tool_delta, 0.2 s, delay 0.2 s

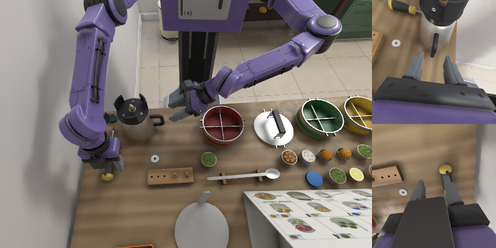R -221 592 189, 1 99 -14, -100 0 -6, 44. L -38 574 378, -76 64 -7, -9 0 100, 45. Base. Camera 674, 1 87 50, 100 -1 0

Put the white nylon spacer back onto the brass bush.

R493417506500489505500 L500499500
